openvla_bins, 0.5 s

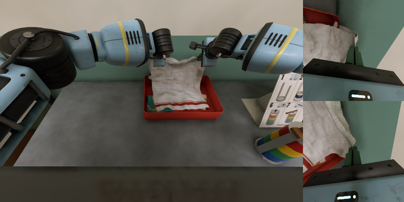R 248 -219 598, 0 -13 99, 0 -99 -13, 3. L 32 -218 590, -1 -15 99, 1 -99 -15, 2. Base. Head 0 52. Camera 562, 0 -62 -79

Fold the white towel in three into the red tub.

129 144 133 122 127 127 13 129 144 134 120 128 126 0 128 128 128 128 128
